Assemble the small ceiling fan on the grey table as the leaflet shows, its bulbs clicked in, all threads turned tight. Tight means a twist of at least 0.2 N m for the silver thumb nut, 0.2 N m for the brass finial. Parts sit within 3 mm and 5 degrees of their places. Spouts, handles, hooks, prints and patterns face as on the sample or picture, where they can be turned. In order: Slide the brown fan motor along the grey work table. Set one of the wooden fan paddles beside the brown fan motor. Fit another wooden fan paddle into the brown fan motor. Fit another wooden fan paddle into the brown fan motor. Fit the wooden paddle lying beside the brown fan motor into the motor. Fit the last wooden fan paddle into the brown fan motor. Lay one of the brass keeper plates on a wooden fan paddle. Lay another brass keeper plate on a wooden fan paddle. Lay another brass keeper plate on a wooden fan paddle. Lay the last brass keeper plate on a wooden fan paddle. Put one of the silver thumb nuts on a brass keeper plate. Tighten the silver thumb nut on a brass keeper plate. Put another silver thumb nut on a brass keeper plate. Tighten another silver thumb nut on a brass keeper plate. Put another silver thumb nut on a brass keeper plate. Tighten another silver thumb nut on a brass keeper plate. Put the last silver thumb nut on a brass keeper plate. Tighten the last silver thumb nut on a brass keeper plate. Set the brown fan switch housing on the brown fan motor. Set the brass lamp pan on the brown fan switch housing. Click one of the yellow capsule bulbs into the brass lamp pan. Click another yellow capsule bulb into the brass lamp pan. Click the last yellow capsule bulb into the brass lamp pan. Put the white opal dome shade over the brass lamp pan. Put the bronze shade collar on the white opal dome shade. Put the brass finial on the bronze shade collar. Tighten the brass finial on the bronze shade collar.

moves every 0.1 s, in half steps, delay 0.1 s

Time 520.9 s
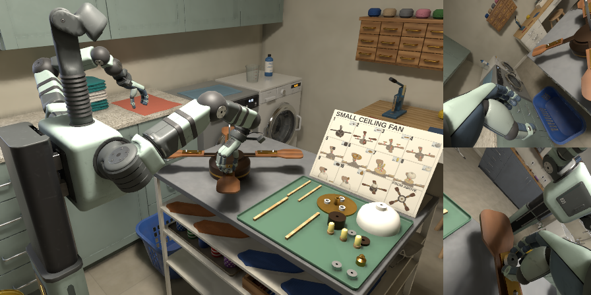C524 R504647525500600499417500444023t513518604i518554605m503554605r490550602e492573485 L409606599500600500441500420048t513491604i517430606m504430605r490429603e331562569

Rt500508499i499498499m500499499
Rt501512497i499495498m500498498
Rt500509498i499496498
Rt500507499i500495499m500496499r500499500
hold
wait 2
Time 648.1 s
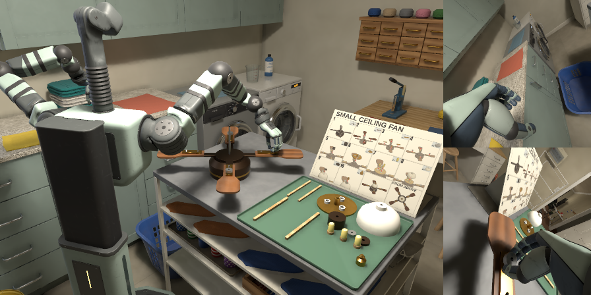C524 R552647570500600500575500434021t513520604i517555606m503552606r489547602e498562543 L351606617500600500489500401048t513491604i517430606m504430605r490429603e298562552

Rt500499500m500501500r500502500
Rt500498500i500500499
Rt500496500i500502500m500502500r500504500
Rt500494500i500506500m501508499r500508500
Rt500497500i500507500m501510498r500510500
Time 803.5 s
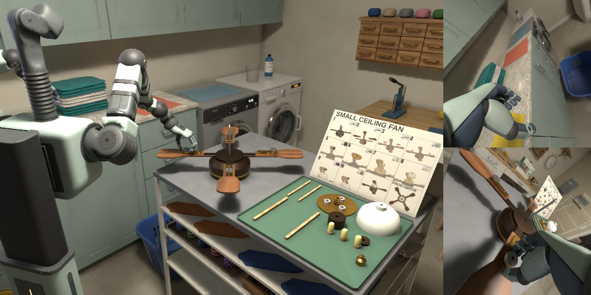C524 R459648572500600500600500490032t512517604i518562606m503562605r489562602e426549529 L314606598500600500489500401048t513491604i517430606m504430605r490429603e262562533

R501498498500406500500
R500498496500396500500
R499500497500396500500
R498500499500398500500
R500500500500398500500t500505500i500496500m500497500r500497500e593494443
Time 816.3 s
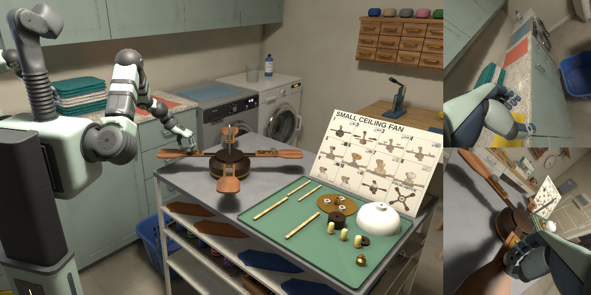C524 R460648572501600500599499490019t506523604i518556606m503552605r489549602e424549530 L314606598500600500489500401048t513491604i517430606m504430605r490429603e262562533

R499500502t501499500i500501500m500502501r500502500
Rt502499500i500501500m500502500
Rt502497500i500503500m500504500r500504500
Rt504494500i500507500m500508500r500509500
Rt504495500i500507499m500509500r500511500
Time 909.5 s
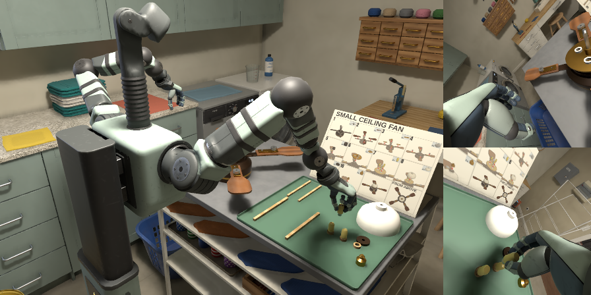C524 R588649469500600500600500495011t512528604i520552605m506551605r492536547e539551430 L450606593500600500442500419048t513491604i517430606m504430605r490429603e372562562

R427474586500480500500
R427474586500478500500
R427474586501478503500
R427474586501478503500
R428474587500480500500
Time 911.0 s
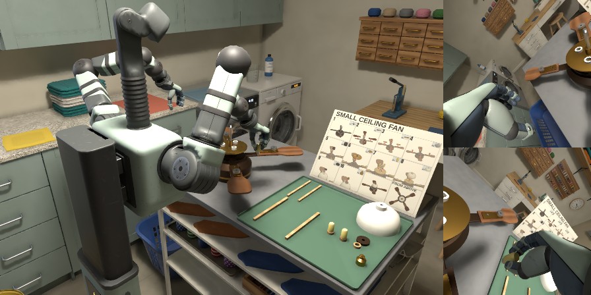C524 R531629538500600499587500550011t512528604i520552605m506551605r492536547e508539469 L450606593500600500442500419048t513491604i517430606m504430605r490429603e372562562

R428472584500478500500
R428476584500478500500
R431484579502478501500e471528546
R450506556502480501500e499532539
R475528529500484500500e519532531
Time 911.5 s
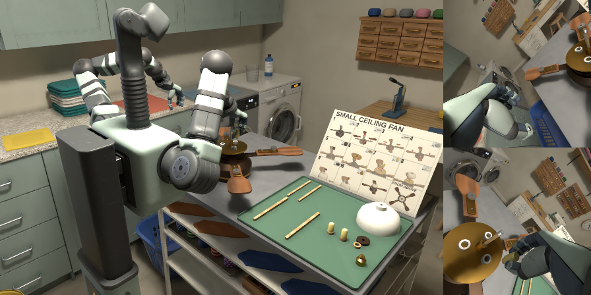C524 R512624560500600499575500566011t513528604i520552605m506551605r492536547e496543480 L450606593500600500442500419048t513491604i517430606m504430605r490429603e372562562

R492526509e516522520
hold
R499498497503500499500
hold
hold
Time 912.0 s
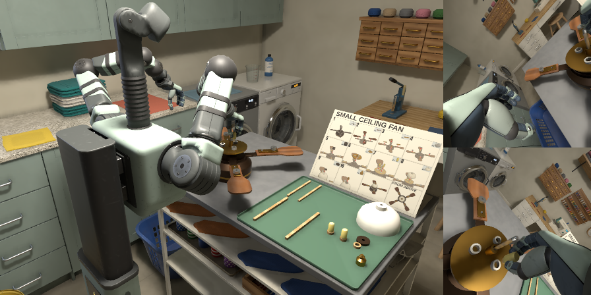C524 R510628563501600500571500570011t513528604i520552605m506551605r492536547e499548484 L450606593500600500442500419048t513491604i517430606m504430605r490429603e372562562

hold
hold
R502500494
R503500492
hold
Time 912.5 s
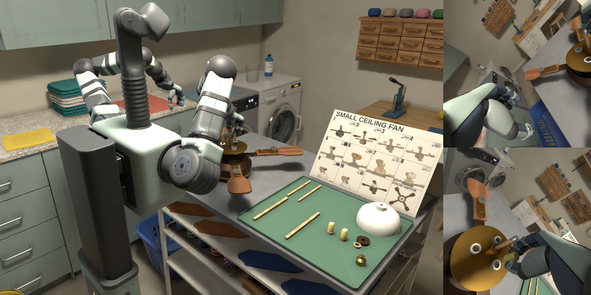C524 R510628562501600500571500570011t513528604i520552605m506551605r492536547e499547484 L450606593500600500442500419048t513491604i517430606m504430605r490429603e372562562

hold
hold
R500514496501500498500
R499528494505500496500
R497532493
R499526494504500498500
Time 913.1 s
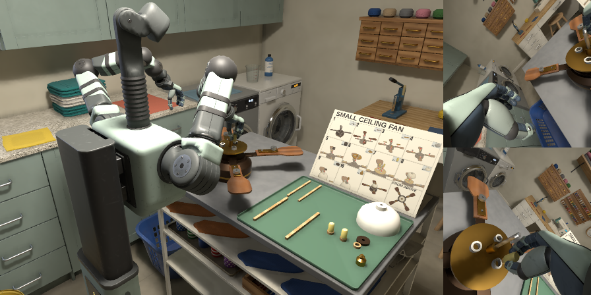C524 R510631562502600501571498570011t513528604i520552605m506551605r492536547e500548485 L450606593500600500442500419048t513491604i517430606m504430605r490429603e372562562

R500522496
R500520496e512516510
Rt501510497m499494497
hold
hold
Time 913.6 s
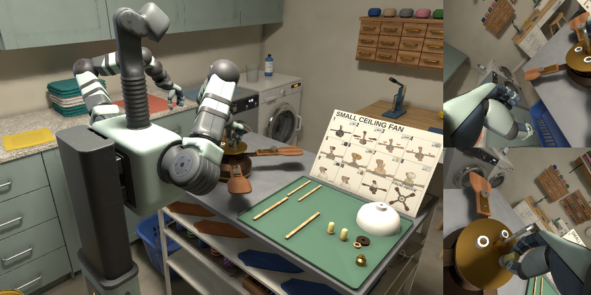C524 R510637562503600503571496570011t513528604i520552605m506551605r492536547e501551487 L450606593500600500442500419048t513491604i517430606m504430605r490429603e372562562

R499500497
hold
hold
R498500496
hold
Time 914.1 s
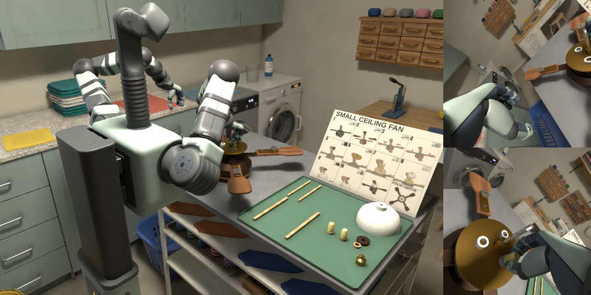C524 R510637562503600503571496570011t513528604i520552605m505551605r492536547e501551487 L450606593500600500442500419048t513491604i517430606m504430605r490429603e372562562

hold
R499500497
hold
Rt500505499i499497499m500497499
Rt500501500i500499500m500499500
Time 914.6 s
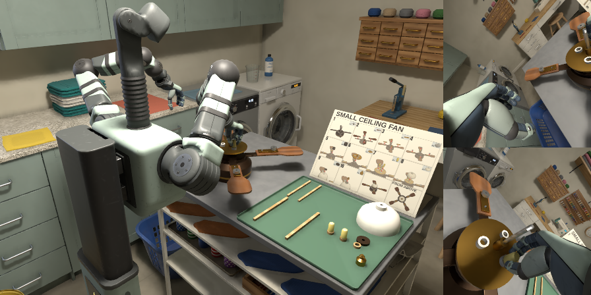C524 R510637562503600503571496570011t513528604i520552605m505551605r492536547e501551487 L450606593500600500442500419048t513491604i517430606m504430605r490429603e372562562

Rt500499500i500501500m500501500
hold
Rt500499500i500501500m500501500
Rt500499500i500502500m500501500
Rt500497500i500504500m500504500
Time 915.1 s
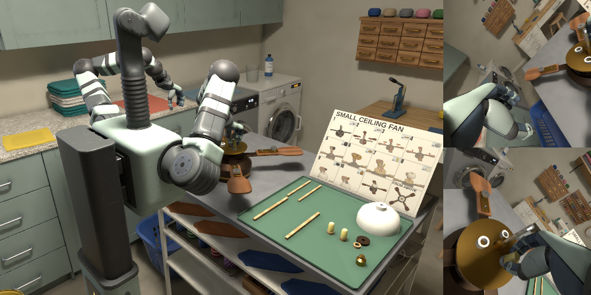C524 R510637562503600503571496570015t513526604i520553605m505552605r492536547e501551487 L450606593500600500442500419048t513491604i517430606m504430605r490429603e372562562

Ri500503500
Ri500501500r500500501
Rr500499504
R499490497t500499500r500498505
R499476497r500498506
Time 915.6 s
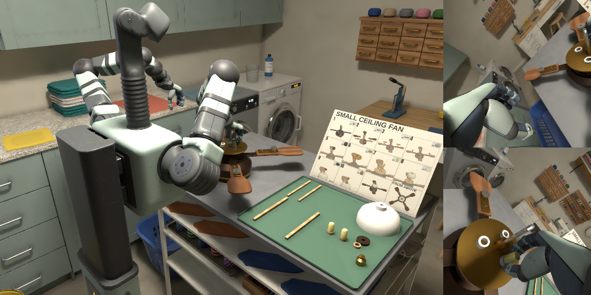C524 R510637562503600502571496570021t513523604i520556605m505556605r492535549e501551487 L450606593500600500442500419048t513491604i517430606m504430605r490429603e372562562

R503464499i500501500r500499505
R508464505
R512476510r500500502
R518494513
R514508511
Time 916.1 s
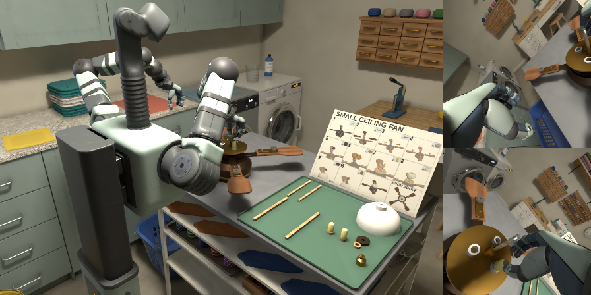C524 R511630564503600503571496570022t512522604i520557605m505556605r492534555e501549485 L450606593500600500442500419048t513491604i517430606m504430605r490429603e372562562

R507516504
R501520498
R500526496
R501532498t502501500
R503538499
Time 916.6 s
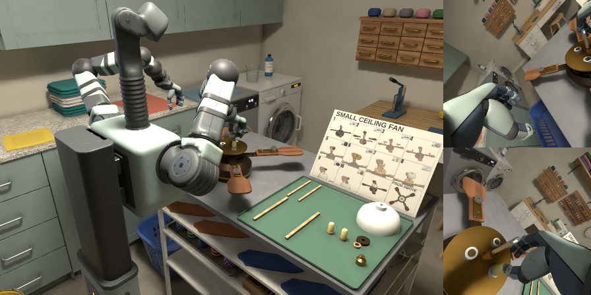C524 R513631565503600503572496570022t511522604i520557605m505556605r492534555e501551486 L449606592501600500442501419048t513491604i517430606m504430605r490429603e372562562

R501542498t503499501
R504538498t504501501
Rt505502501
Rt506502502
Rt506502502
R503520499t506502502
R503504499t507502501
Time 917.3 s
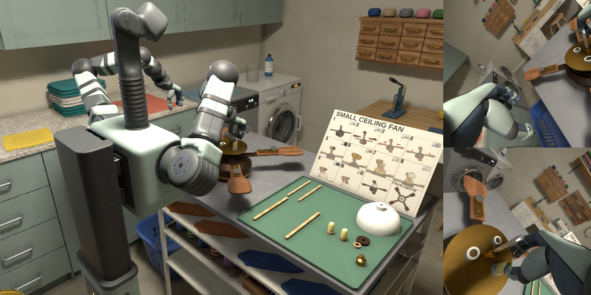C524 R513633565503600503571496570023t510521604i520557605m505556605r492534555e501552487 L449606592501600500442501419048t513491604i517430606m504430605r490429603e373562562

R507486497500498500500t507498501i500503500m500504500
R510470488501496498500
R526470462501490498500t503498500
R545490429500482500500t497498499
R562510409500476500500t495499499
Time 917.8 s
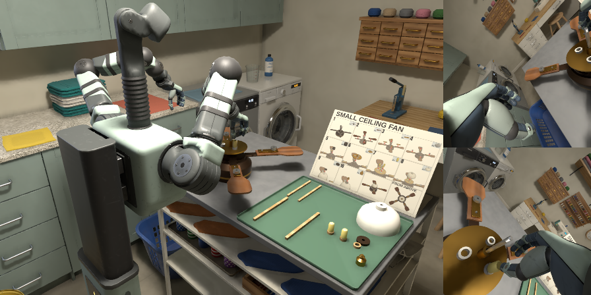C524 R516628563503600502569497573027t518520605i520560605m505560605r492534555e504547482 L450607594500600500442500419048t513491604i517430606m504430605r490429603e373562562

R569520406500474500500e587490418
R570522407499474502500
R567524410499474502500
R565522409497474501500
R563520407498474499500
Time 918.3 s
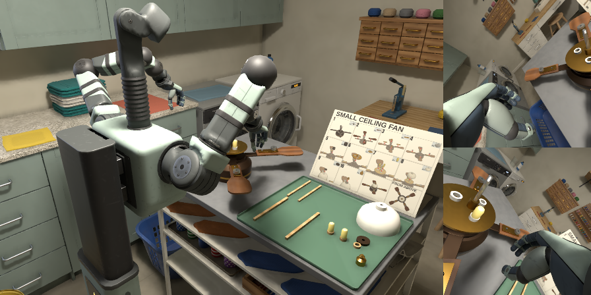C524 R533633539502600502550497586029t513519604i520560605m505560605r492534555e525544459 L450606593500600500442500419048t513491604i517430606m504430605r490429603e372562562

R564522406500474500500
R566522407499474502500
R569522406497474501500e546546394
R568522408498472499500
R565522409500472500500
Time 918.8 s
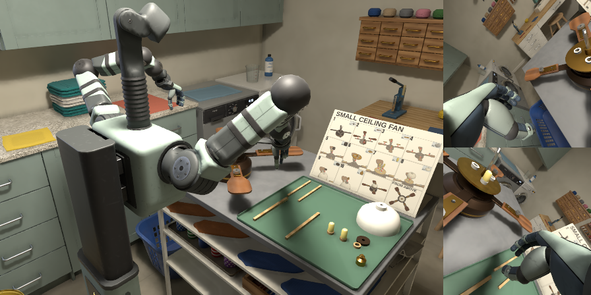C524 R550638516501600502529498596029t513519604i520560605m505560605r492534555e540552432 L450606593500600500442500419048t513491604i517430606m504430605r490429603e372562562

R565522409499474502500
R565522409497474501500
R567520410498474499500
R566520411498474499500
R564520410498472499500
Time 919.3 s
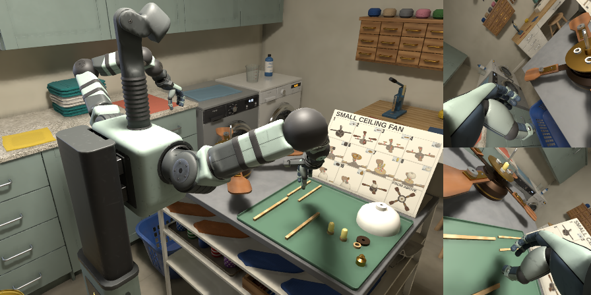C524 R568644492500600502505498600029t513519604i520560605m505560605r492534555e543563410 L450606593500600500442500419048t513491604i517430606m504430605r490429603e372562562

R564524410498472499500
R563526412498474499500
R551534426498476499500
R529544457498480499500
R512538481497486501500
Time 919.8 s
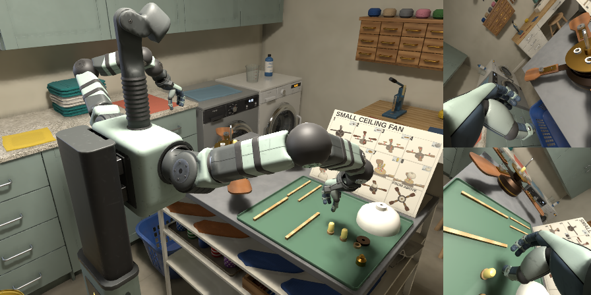C524 R585651471500600501481499598029t513519604i520560605m505560605r492534555e544569406 L450606593500600500442500419048t513491604i517430606m504430605r490429603e372562562

R500518496
hold
hold
hold
R498498499
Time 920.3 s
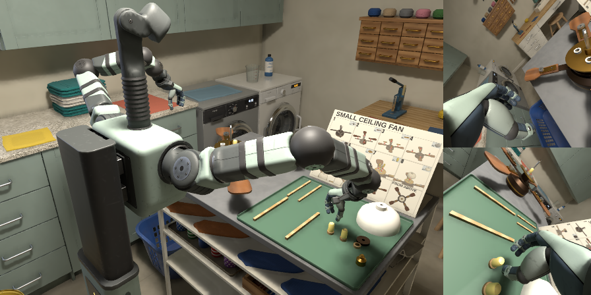C524 R587656468500600500475500597029t513519604i520560605m505560605r492534555e546572408 L450606593500600500442500419048t513491604i517430606m504430605r490429603e372562562

hold
R499496502
hold
hold
hold
R496516500
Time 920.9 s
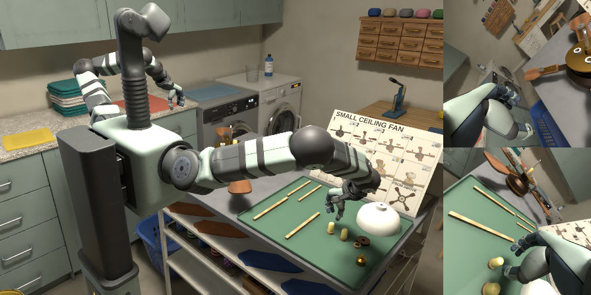C524 R587656469499600500475500597029t513519604i520560605m505560605r492534555e546571408 L450606593500600500442500419048t513491604i517430606m504430605r490429603e372562562

R494534501
R494544501
R497542501
R498534499
R498524499e508520503
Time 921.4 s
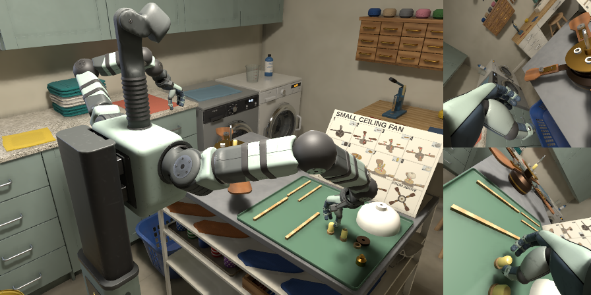C524 R586664469499600500475500597029t513519604i520560605m505560605r492534555e549575410 L450606593500600500442500419048t513491604i517430606m504430605r490429603e372562562

R497512498
hold
hold
Rt500502500i500498500m500499500
Rt500505500i500495500m500496500
hold
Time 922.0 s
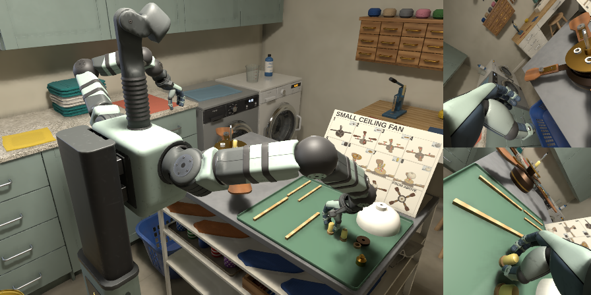C524 R586668469499600500475500597027t513520604i520559605m505560605r492534555e549578410 L450606593500600500442500419048t513491604i517430606m504430605r490429603e372562562

Rt500504500i500495500m500496500
Rt500504500i500495500m500495500
Ri500495500
Rt500504500i500495500m500495500
Rt499500500m500495500
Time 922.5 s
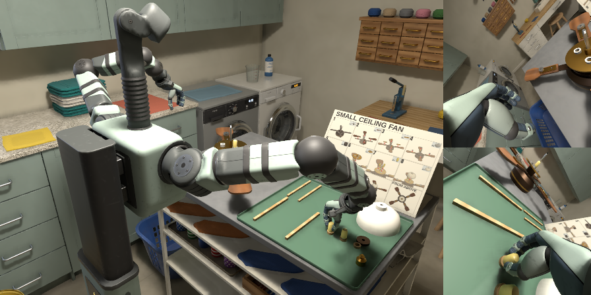C524 R586668469499600500475500597015t513525605i520552606m505553605r492534555e549578410 L450606593500600500442500419048t513491604i517430606m504430605r490429603e372562562

Rt500499500i499500500m500495500
Rt500504499i499497499m500500499
Rt501510498i499496499m500499499r500500499
Rt501511497r500500497
hold
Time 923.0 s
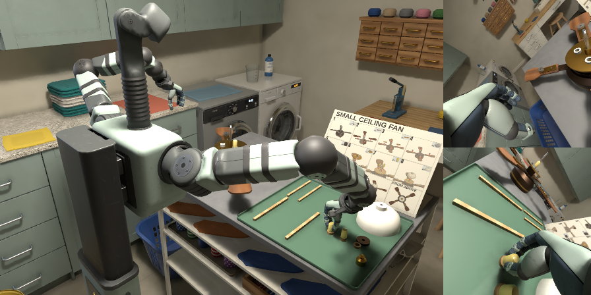C524 R586668469499600500475500597012t513526605i520550606m505551605r492534555e549578410 L450606593500600500442500419048t513491604i517430606m504430605r490429603e372562562

Ri499494498m500496499
Rm500496498r500500498
Ri499493498m500495498r500500498
hold
R497496501t501509498r500500498
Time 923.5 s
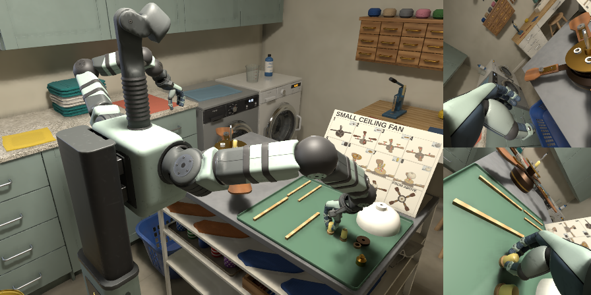C524 R586668469499600500475500597012t513527604i520550606m505551605r492534551e549578410 L450606593500600500442500419048t513491604i517430606m504430605r490429603e372562562

R497488501r500500498
R498474499t501510497
R500458500501498498500t501511497r500501498
R501442506
R503420514500496500500
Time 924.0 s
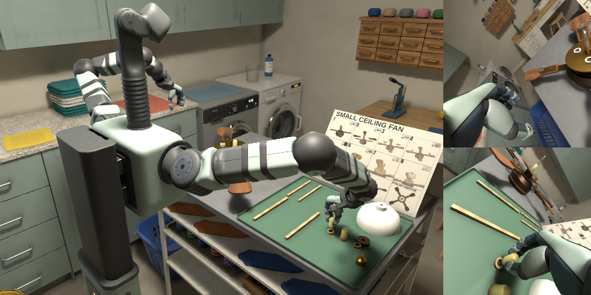C524 R586662469500600500475500597011t513527604i520550606m505551605r492534548e548575409 L450606593500600500442500419048t513491604i517430606m504430605r490429603e372562562

R500404526r500501499
R493412552500496500500
R483432579500496500500t501511497i498493498r500501499
R478450595500496500500i498493497
R476458601500496500500t501512496r500501500
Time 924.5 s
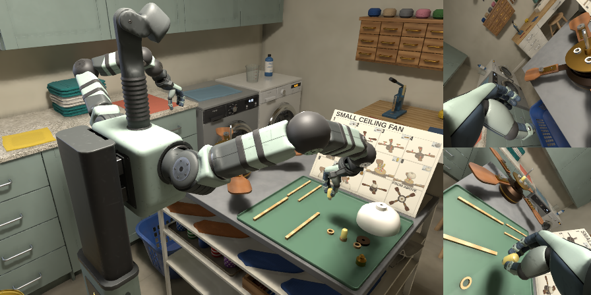C524 R585641482500600500471500596011t513527604i520550606m505551605r492536547e545565414 L450606593500600500442500419048t513491604i517430606m504430605r490429603e372562562

R474462602500496500500m500495498
R474462602500496500500
R475460600501496498500
R473462599501496498500
R472462601501496498500
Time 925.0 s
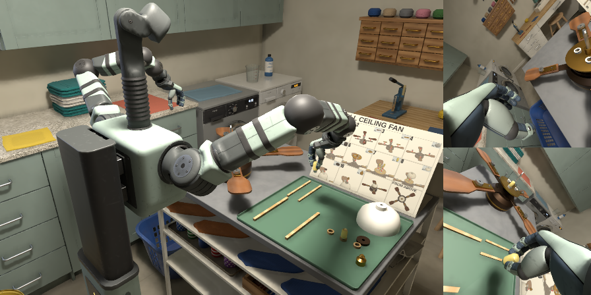C524 R578632509500600499468501595011t513527604i520550605m505551605r492536547e546561431 L450606593500600500442500419048t513491604i517430606m504430605r490429603e372562562

R475462600500496500500
R472460601500496500500
R467460597502496501500
R453460589503496499500
R440460580501496498500
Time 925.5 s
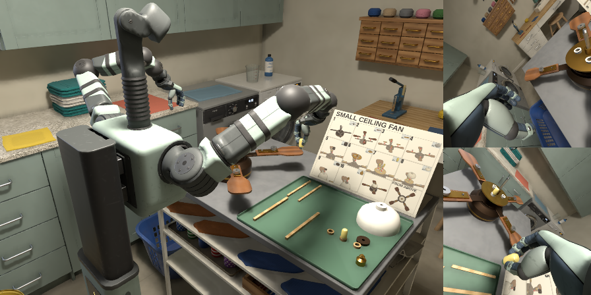C524 R570622536499600499464500593011t513527604i520550605m505551605r492536547e543561452 L450606593500600500442500419048t513491604i517430606m504430605r490429603e372562562

R427458567501496498500
R417460556
R407460546502496501500e475482524
R405462537500496500500
R405462535500496500500
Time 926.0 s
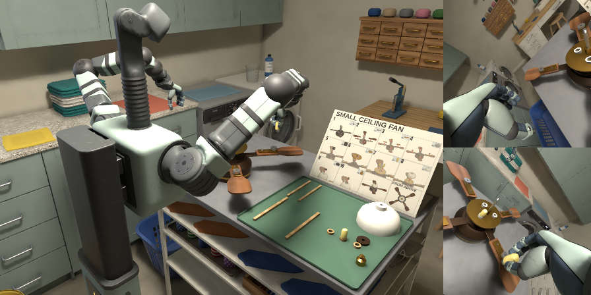C524 R549612552500600500461500592011t513527604i520550605m505551605r492536547e536556462 L450606593500600500442500419048t513491604i517430606m504430605r490429603e372562562

R402462535500496500500
R402462535502496501500
R402462535502496501500
R403464533500496500500
R402464535500496500500t502511497
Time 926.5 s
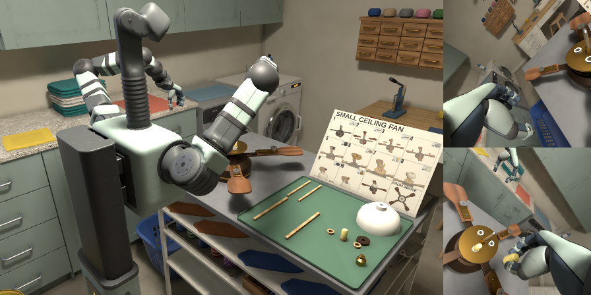C524 R523602562500600500458500591011t513527604i520550605m505551605r492536547e526550468 L450606593500600500442500419048t513491604i517430606m504430605r490429603e372562562

R402478535500494500500
R405500535
R427540525502494501500
R453578515502494501500
R480602506500496500500e518538528
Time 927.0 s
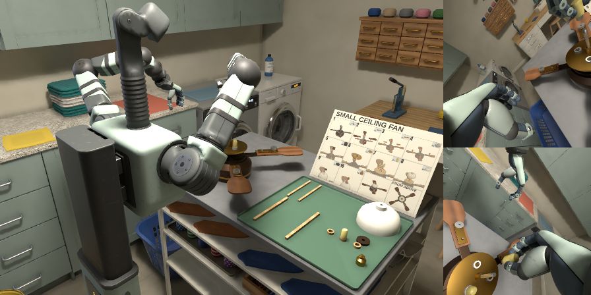C524 R500604571500600499453501589011t513527604i520550605m505550605r492536547e515549477 L449606593500600500442500419048t513491604i517430606m504430605r490429603e372562562

R496606500500496500500e523542527
R500592496e522540521
R500572496501498498500
R498540496501498498500
R498512496
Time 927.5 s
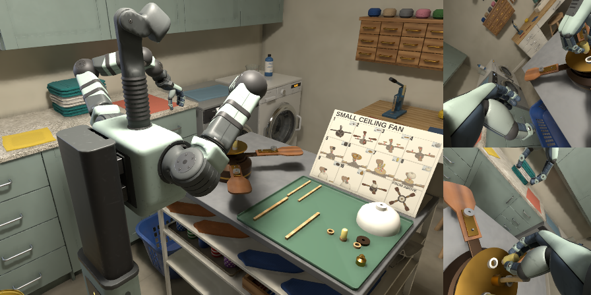C524 R499628571501600499451501587011t513527604i520550605m505550605r492536547e520558482 L450606593500600500442500419048t513491604i517430606m504430605r490429603e372562562

hold
hold
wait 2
R500498496
R502498494
hold
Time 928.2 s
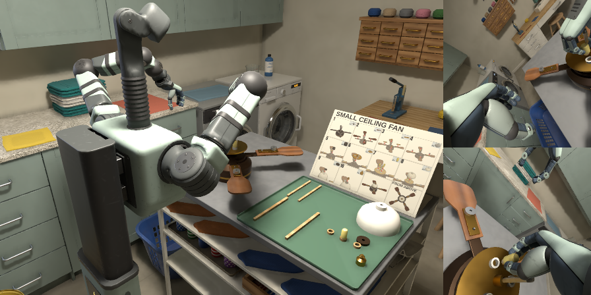C524 R499628571501600499451501587011t513527604i520550605m505550605r492536547e520558482 L450606593500600500442500419048t513491604i517430606m504430605r490429603e372562562

hold
R499498497
hold
R498506496
R494520494499500502500
R494528494
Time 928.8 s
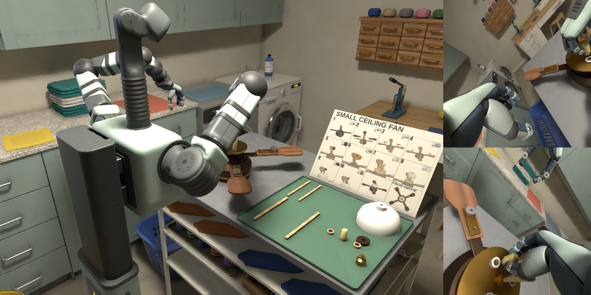C524 R499629571501600499451501587011t513527604i520550605m505550605r492536547e521558482 L450606593500600500442500419048t513491604i517430606m504430605r490429603e372562562

R496526495499500502500
R498524496
R499520494
R500514496
hold
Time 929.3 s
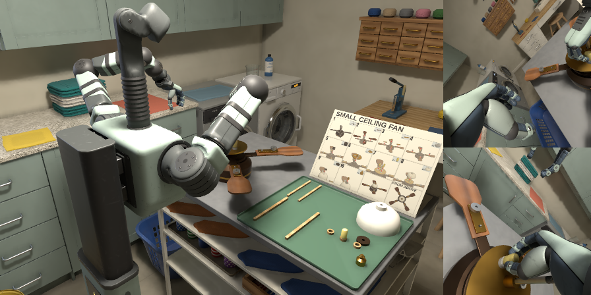C524 R498636570500600498451501587011t513527604i520550605m505550605r492536547e522561484 L450606593500600500442500419048t513491604i517430606m504430605r490429603e372562562

hold
hold
R500500500500506500500
R500500500500512500500
R499500502500516500500
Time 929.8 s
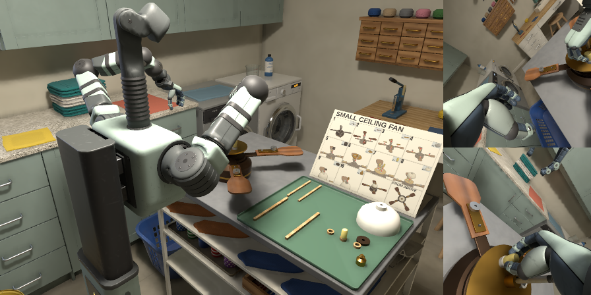C524 R498636571500600499453501588011t513526604i520550605m505550605r492536547e522562484 L450606593500600500442500419048t513491604i517430606m504430605r490429603e372562562

R501500503500518500500
R501500503500516500500i499494498
R501500503500514500500
R500500500500510500500
hold
